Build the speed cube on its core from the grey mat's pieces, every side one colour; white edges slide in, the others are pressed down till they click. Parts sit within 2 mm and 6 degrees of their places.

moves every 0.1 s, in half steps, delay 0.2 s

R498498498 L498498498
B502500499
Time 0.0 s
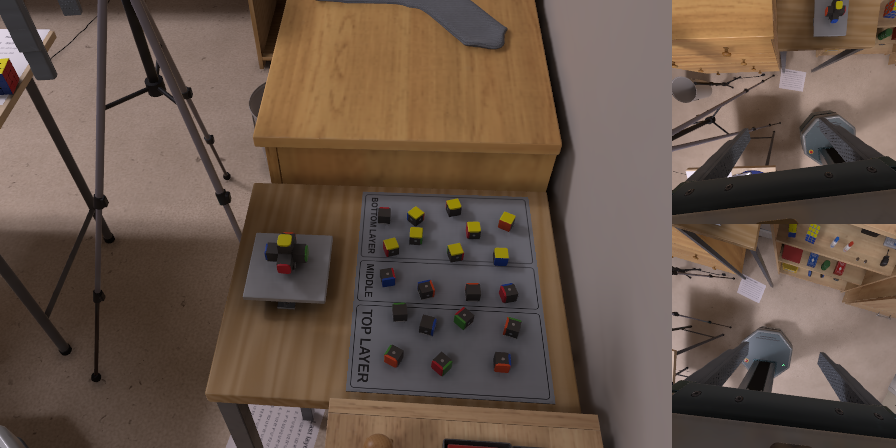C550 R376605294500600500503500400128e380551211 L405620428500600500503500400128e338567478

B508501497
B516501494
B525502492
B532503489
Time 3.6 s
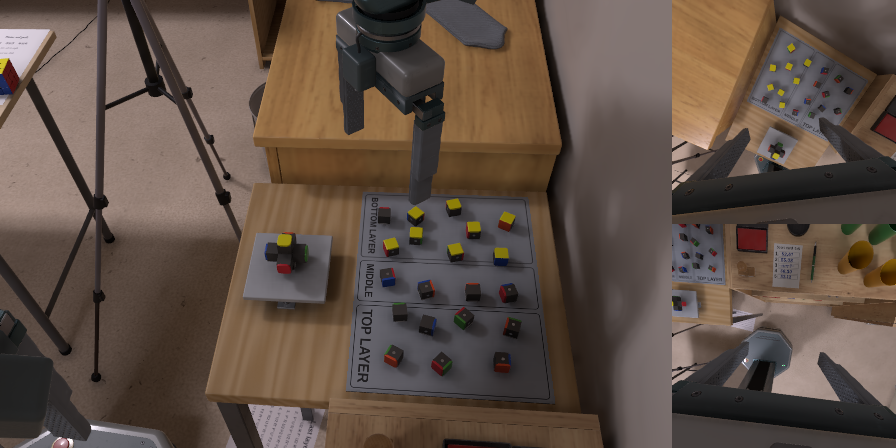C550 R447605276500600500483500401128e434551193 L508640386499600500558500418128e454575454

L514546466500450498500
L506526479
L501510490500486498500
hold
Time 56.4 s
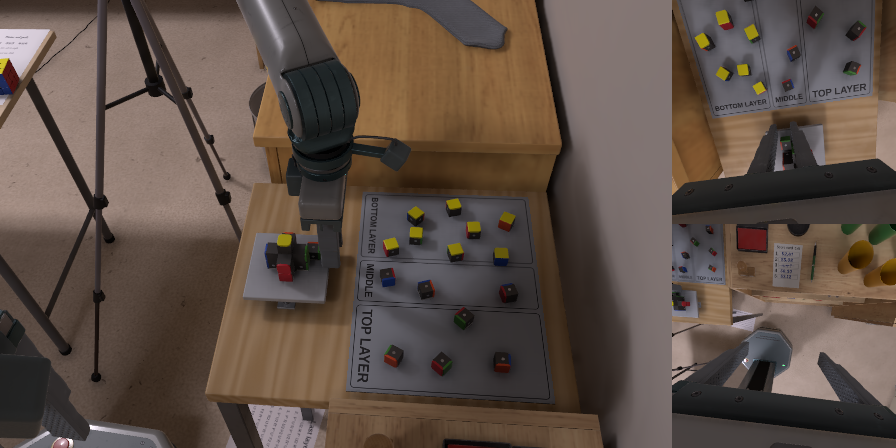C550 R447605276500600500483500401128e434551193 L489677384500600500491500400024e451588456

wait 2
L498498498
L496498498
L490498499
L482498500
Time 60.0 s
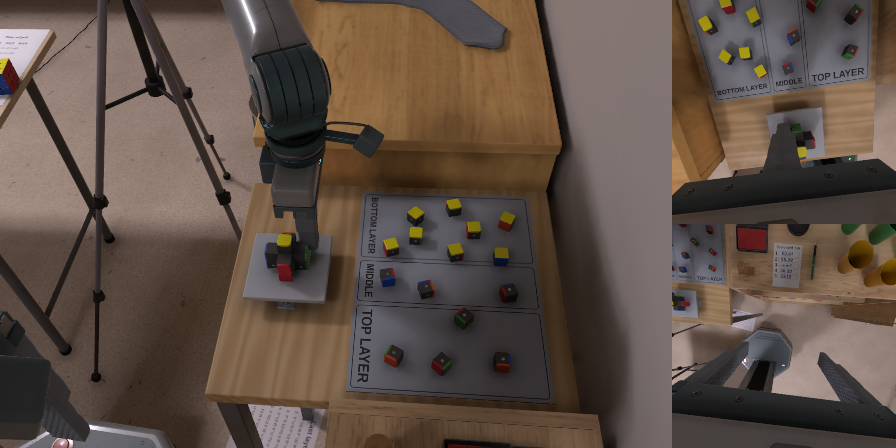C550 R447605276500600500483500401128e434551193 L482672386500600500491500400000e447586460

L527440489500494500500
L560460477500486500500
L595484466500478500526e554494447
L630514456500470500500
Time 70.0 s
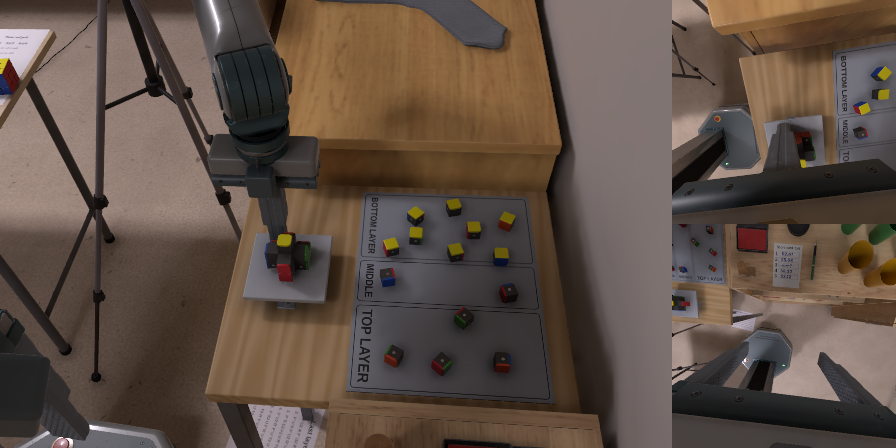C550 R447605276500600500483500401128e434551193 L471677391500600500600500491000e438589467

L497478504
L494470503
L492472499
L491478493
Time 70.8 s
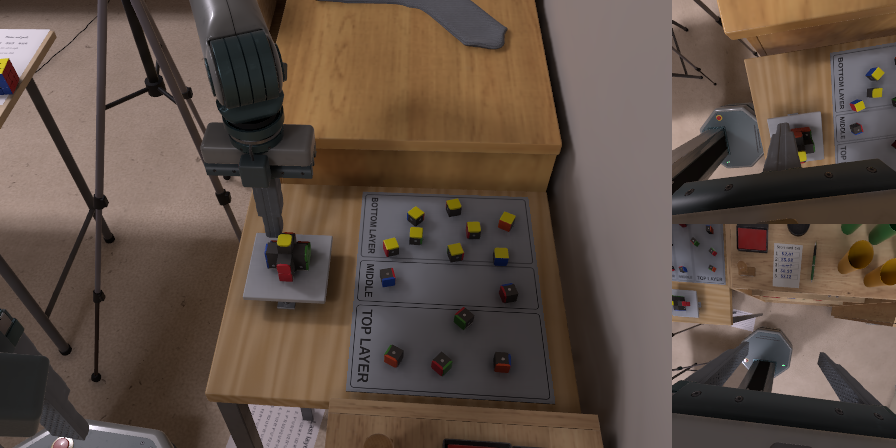C550 R447605276500600500483500401128e434551193 L470673390500600499600500491000e437587468

L497508488
L495510495
L498510498
L498510500
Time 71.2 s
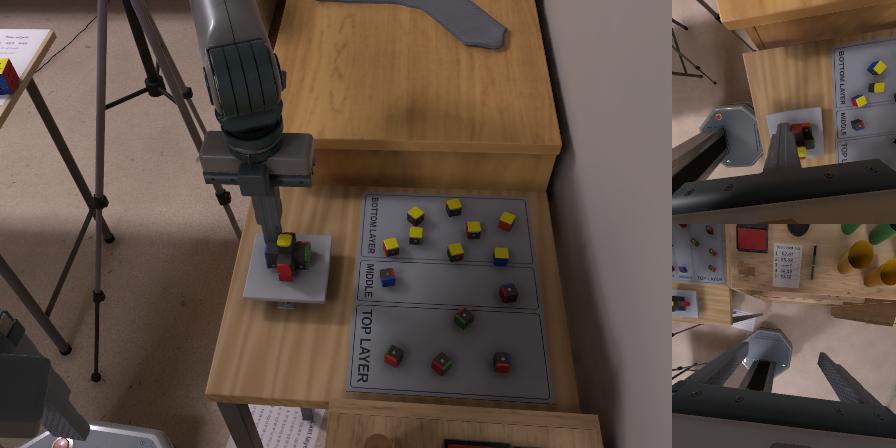C550 R447605276500600500483500401128e434551193 L469674388500600500600500491000e439588466

L498512500
hold
hold
L498492500
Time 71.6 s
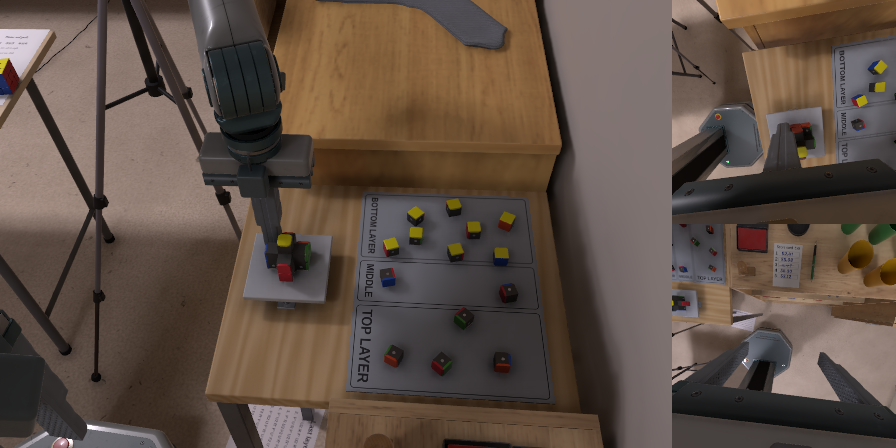C550 R446605276500600500484500401128e434551193 L469674388500600499600500491000e439589466

L498468500
L498440500
L498420498e504462503
L496430498
L500450496502498500500
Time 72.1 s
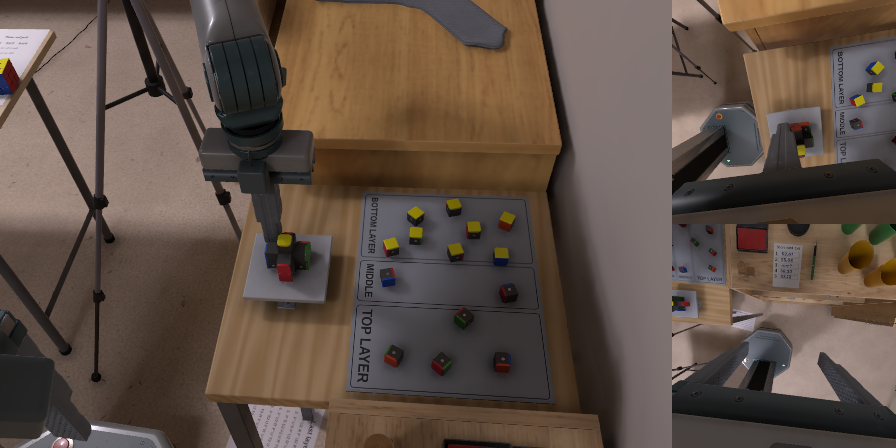C550 R447605276500600500483500401128e434551193 L470671388500600499600500491000e439588466

L515474492502492500500
L536488483500486500526
L569494469500474500500
L595496456500464500500
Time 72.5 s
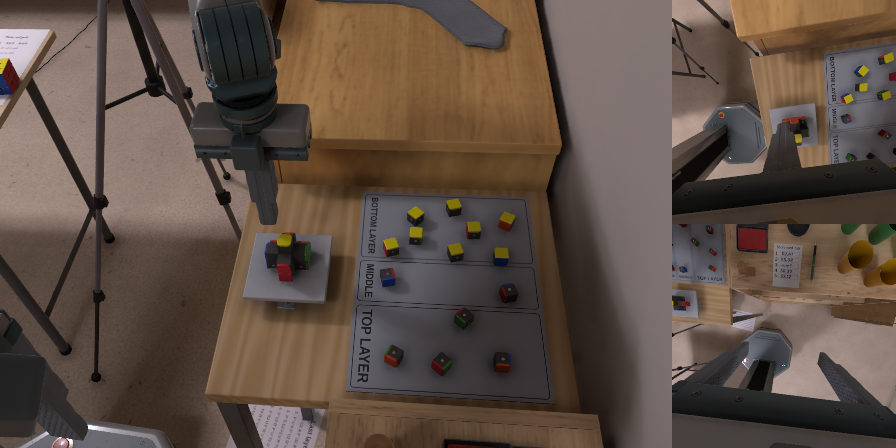C550 R446605276500600500483500401128e434551193 L470662388500600500600500492000e440583466

L618498447500454500500
L634498439500448500500
L641498436500446498500e583510405
L643498436502444498500
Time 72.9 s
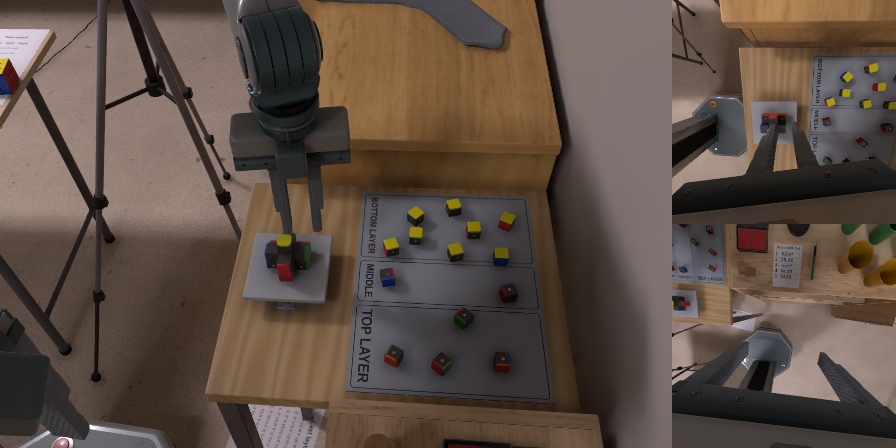C550 R447605276500600500483500401128e434551193 L486662381499600500599501513026e451586456

L645506436502444498500
L643522436500444498500
L634550439500448498500
L620574447500454496500
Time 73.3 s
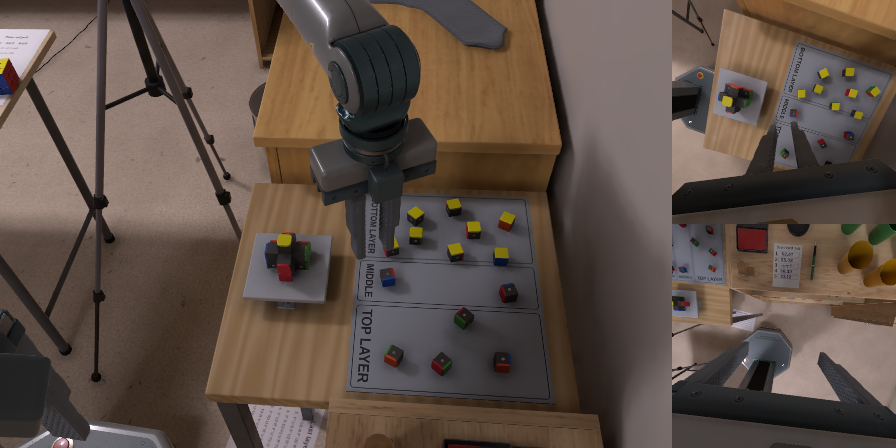C550 R447605276500600500483500401128e434551193 L509662371499600500591501542026e464587440

L592578461502464496500
L565566472502474496500
L535542486
hold
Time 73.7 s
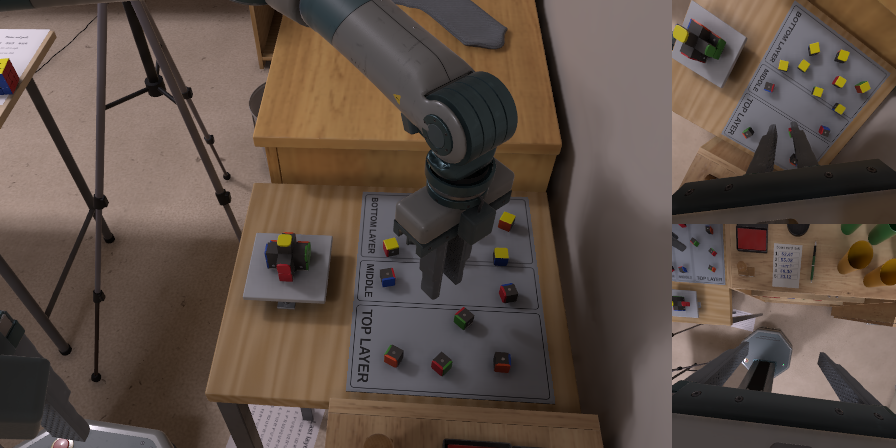C550 R447605276500600500483500401128e434551193 L527672363499600500578501562026e471593425

hold
hold
hold
hold
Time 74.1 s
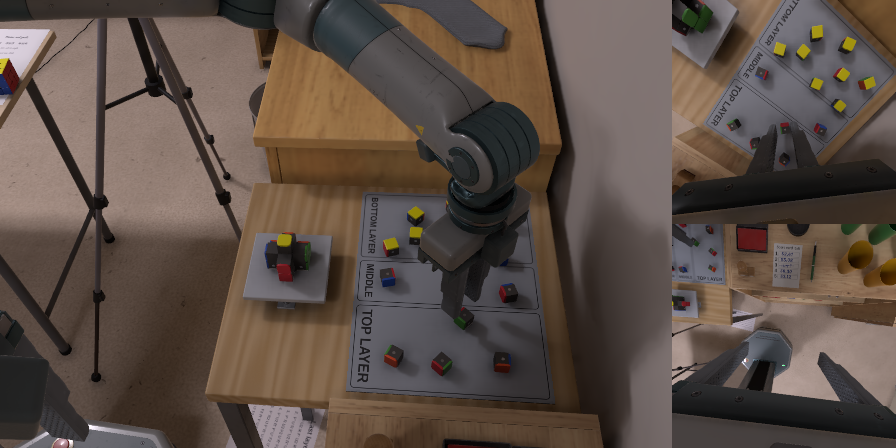C550 R447605276500600500483500401128e434551193 L530676362500600500575500566026e471595422

L498510500
L498520500
L498530500
L498534500
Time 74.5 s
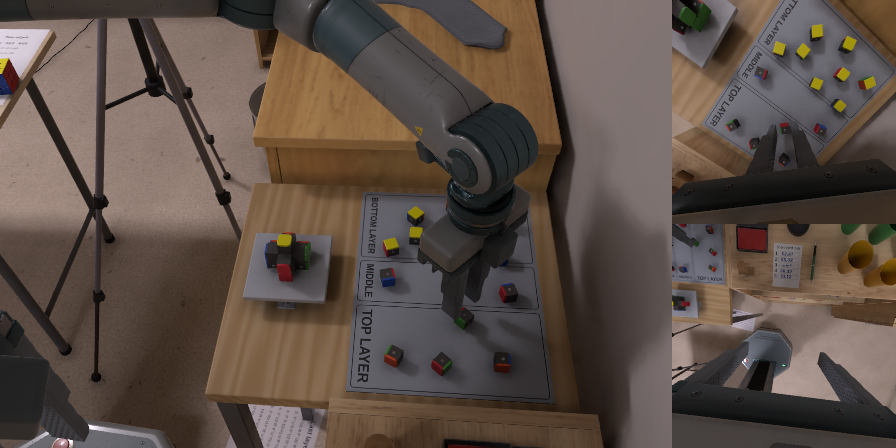C550 R447605276500600500483500401128e434551193 L530678362500600500575500566026e471596422

L498530500
L498524500
hold
L498508500
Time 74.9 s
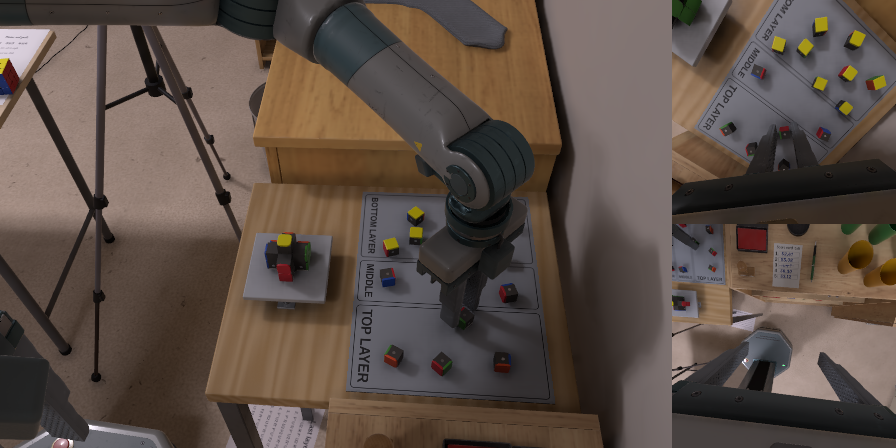C550 R447605276500600500483500401128e434551193 L530683362500600500575500566026e471598421

hold
hold
hold
L498498500500500500486
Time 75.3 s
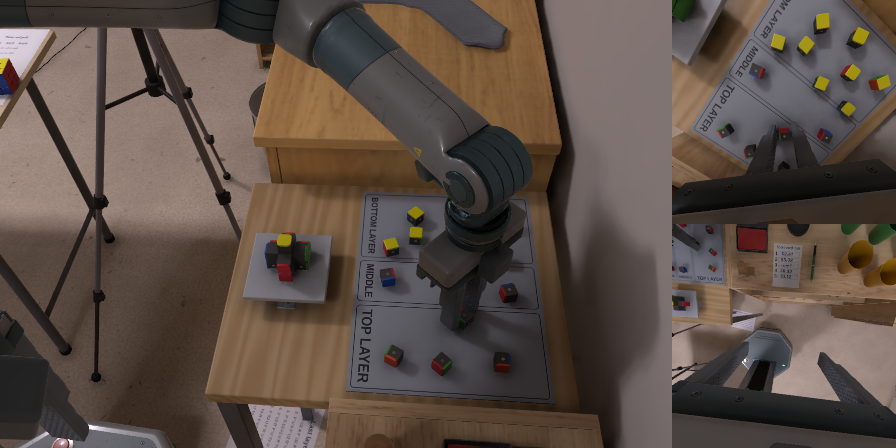C550 R447605276500600500483500401128e434551193 L530684362500600500575500566026e471599421

hold
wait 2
L498496498500500500492
hold
hold
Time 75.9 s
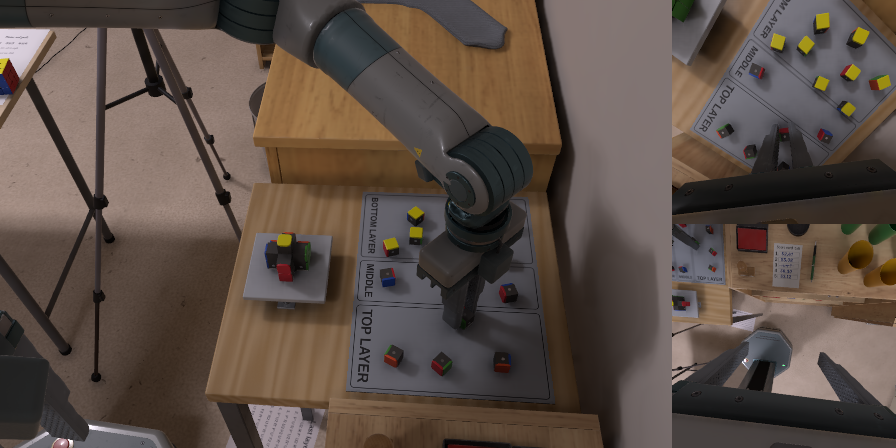C550 R447605276500600500483500401128e434551193 L530684362500600500575500566017e471599421

L490494501500490500500
L482492502500478500500
L465484506500456500500
L449478508500436500500
L431472510500414500500
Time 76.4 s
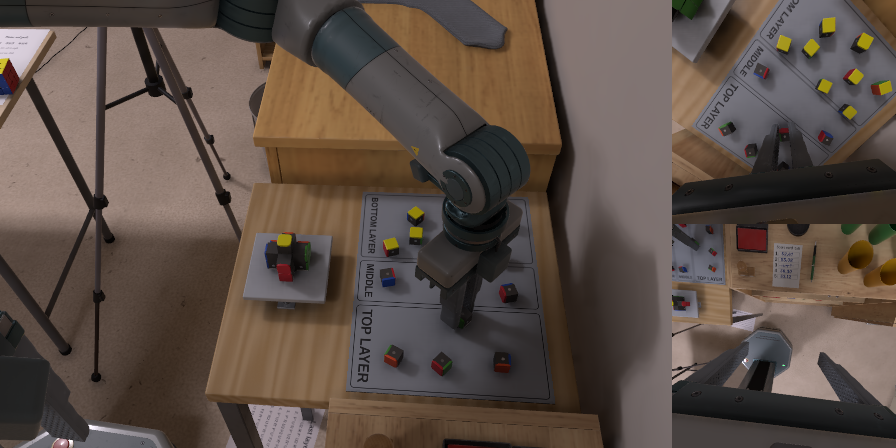C550 R447605276500600500483500401128e434551193 L529684362500600500571500571017e470599422

L419470510500398500500
L413468513500388500500e472498554
L409468511500384500500e472498552
L407468513500382502500
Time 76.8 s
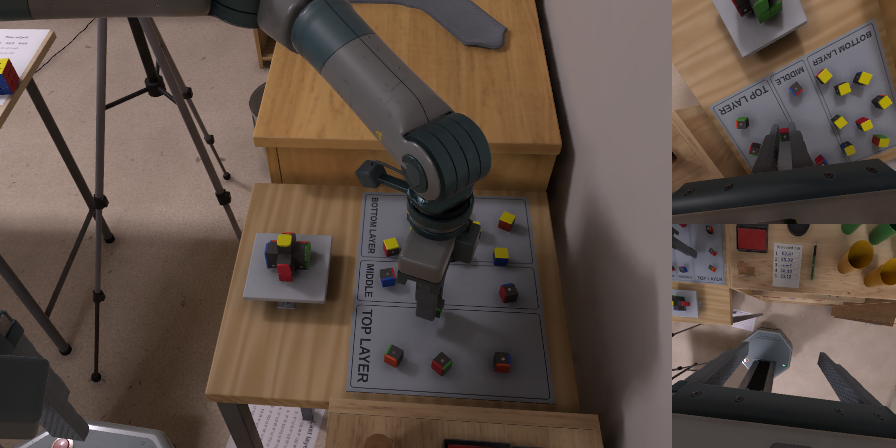C550 R447605276500600500483500401128e434551193 L519680364501600500532500595017e467599429

L407468511500380502500
L409468513500380502500
L409468511500380502500
L409468511500382502500
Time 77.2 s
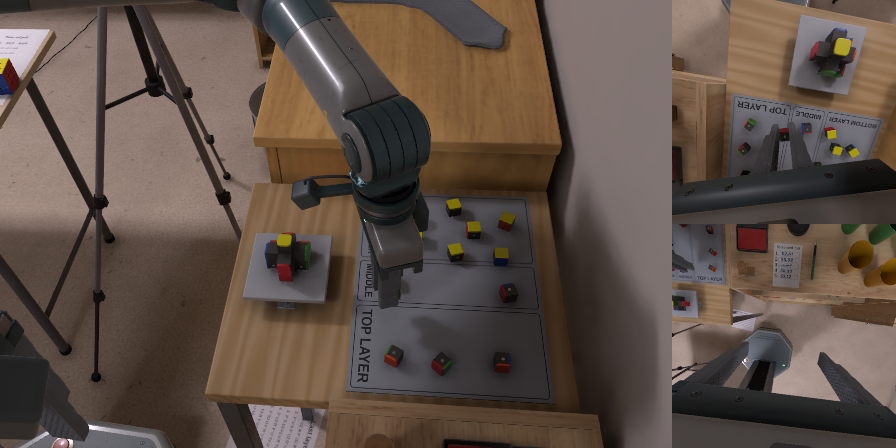C550 R447605276500600500483500401128e434551193 L505675366501600500469500595017e462599438

L409468511500382502500
L413468511500386502500e474504533
L417468512500394502500e476500531
L433470508500412500500
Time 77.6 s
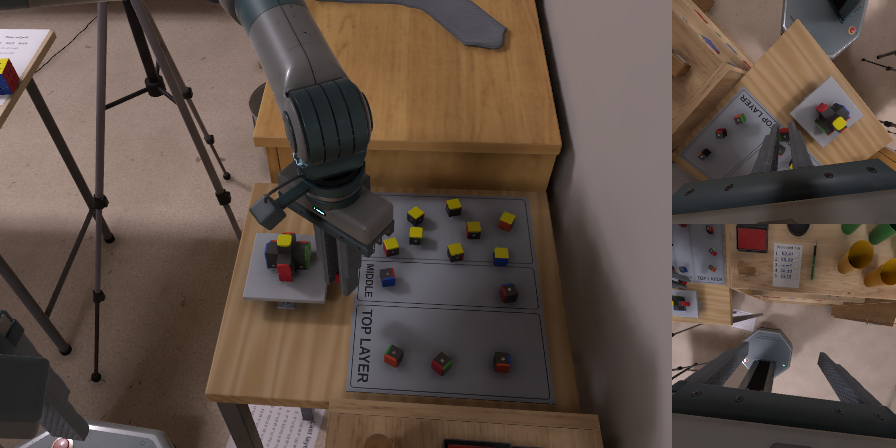C550 R447605276500600500483500401128e434551193 L491670367500600500419500558017e457600444

L446474507500434502500
L466482504500458502500
L482494502
L492518501500490500500
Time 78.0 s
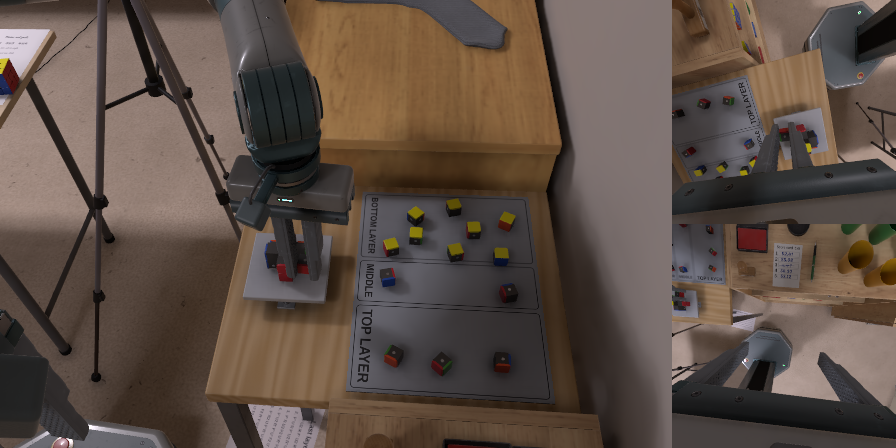C550 R447605276500600500483500401128e434551193 L481666369500600500401500515017e453600449

L496542500
L498554498
L498552500
L498534498
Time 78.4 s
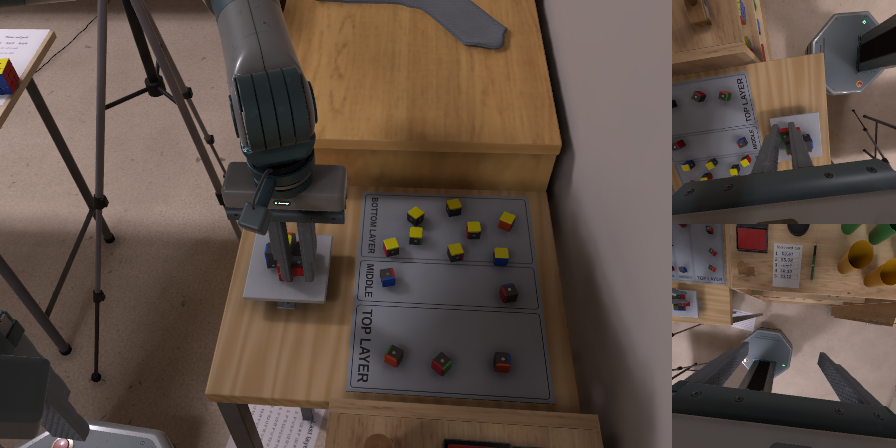C550 R447605276500600500483500401128e434551193 L479670369500600500400500509017e452603449

hold
hold
hold
hold
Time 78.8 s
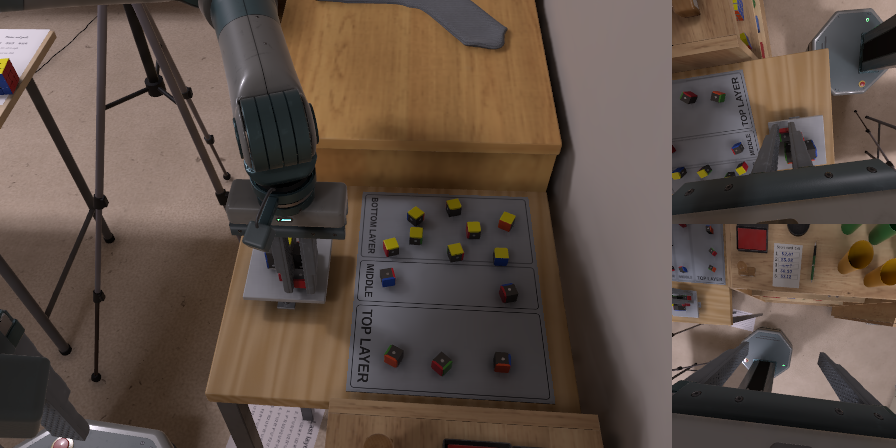C550 R447605276500600500483500401128e434551193 L479675369500600500400500509017e451605449

L496504502
L495510505
L493512505
L492510503
L492508501
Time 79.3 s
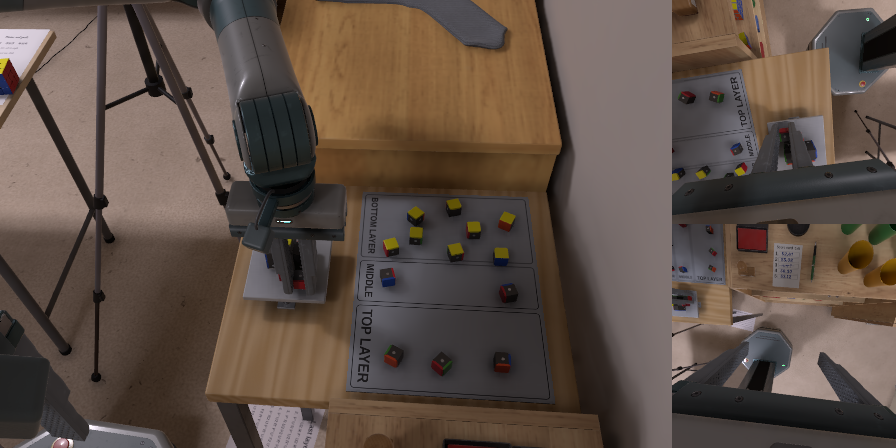C550 R447605276500600500483500401128e434551193 L479676369500600500400500509017e451605449

hold
hold
L496500500
hold
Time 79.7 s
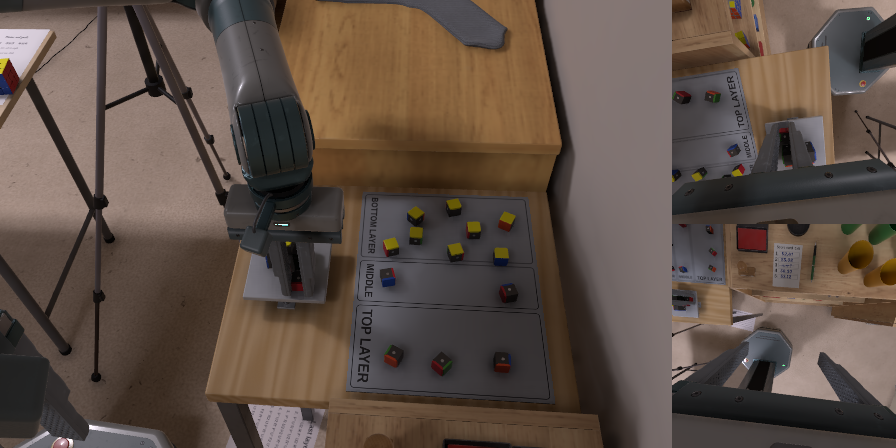C550 R447605276500600500483500401128e434551193 L478677370500600500400500509017e450606450

L498498500500500500510
L498498500500500500507
hold
hold
hold
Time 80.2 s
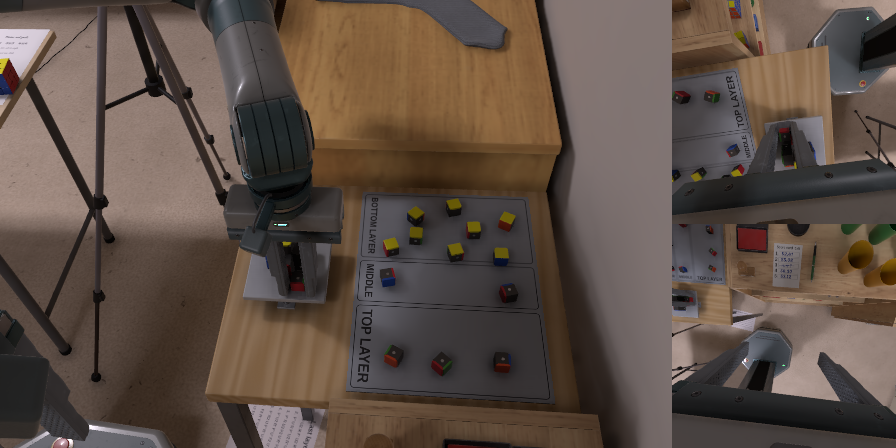C550 R447605276500600500483500401128e434551193 L478677370500600500400500509024e450606450

hold
L497498488
L495498476
L495498472
L495498476
hold
L497498492
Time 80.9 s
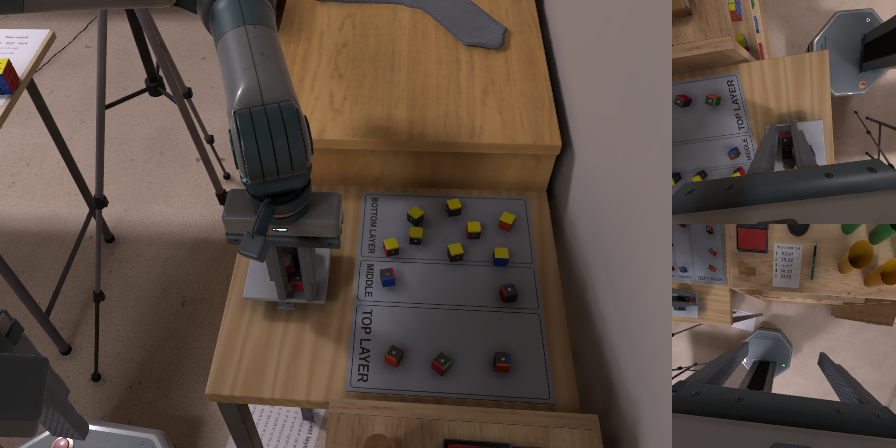C550 R447605276500600500483500401128e434551193 L478677367500600500400500509024e451607448

hold
hold
L498498498500500500476
hold
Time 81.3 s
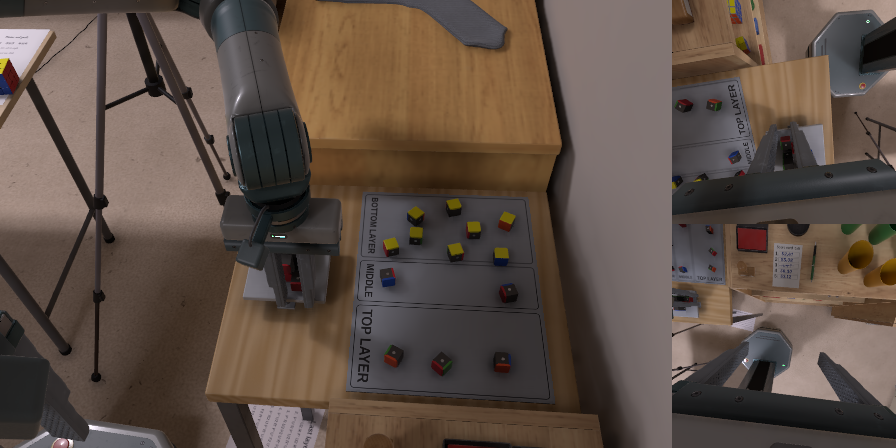C550 R447605276500600500483500401128e434551193 L478677366500600500400500509024e452607446

hold
L498498500
L498498504
L499498510
L500498516
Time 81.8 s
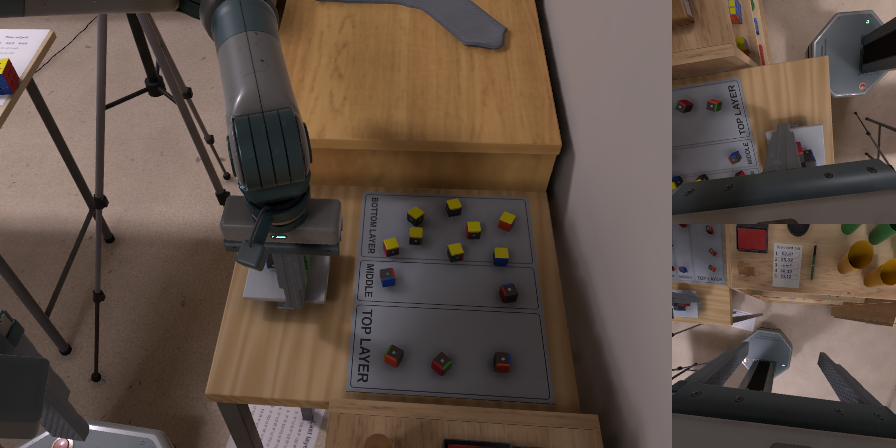C550 R447605276500600500483500401128e434551193 L478677365500600500400500509000e452607446

L500498518
L500498520
L500498518
L500498514
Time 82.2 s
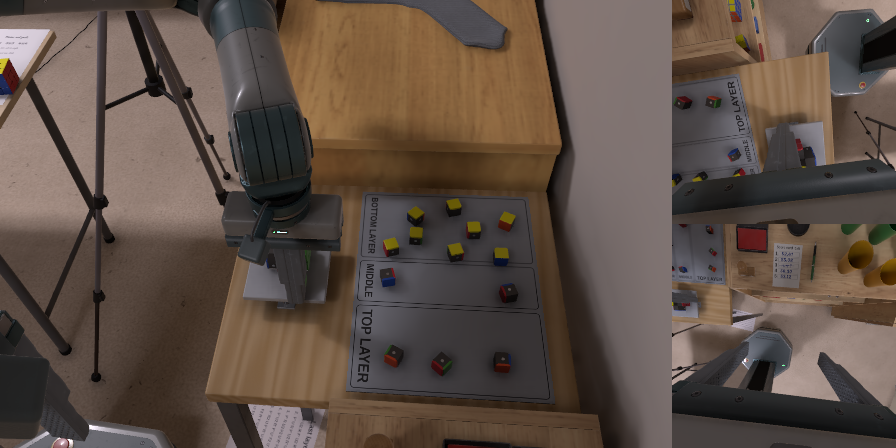C550 R447605276500600500483500401128e434551193 L478677368500600500400500509000e450607448

L499498510
hold
hold
L498494498
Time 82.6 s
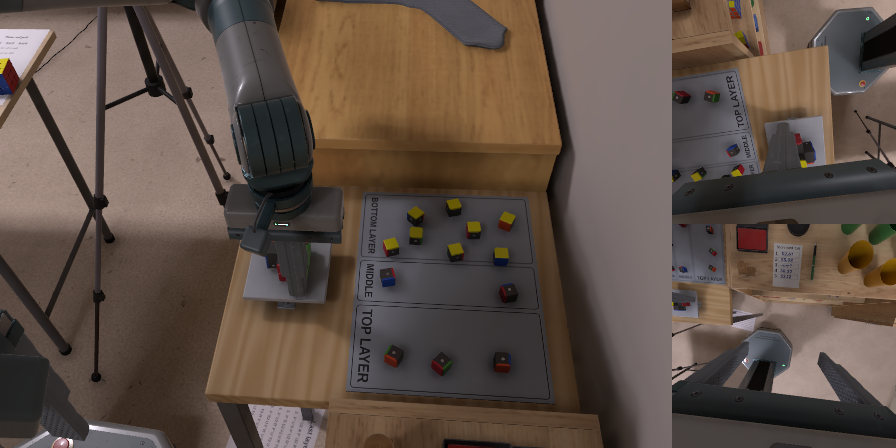C550 R447605276500600500483500401128e434551193 L478677370500600500400500509000e449606450

L498486496e509490495
L499478494
L502472496
L504474500
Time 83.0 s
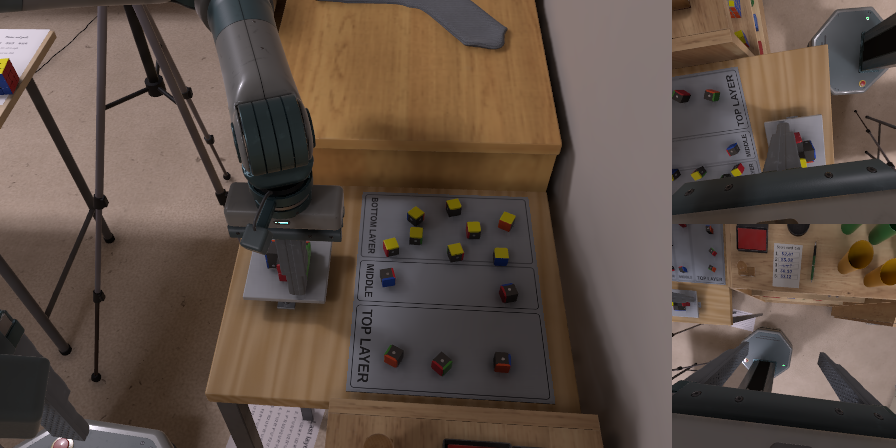C550 R447605276500600500483500401128e434551193 L478676370500600500400500509000e450605450

L505480505
L503488512
L502496518
L502502518
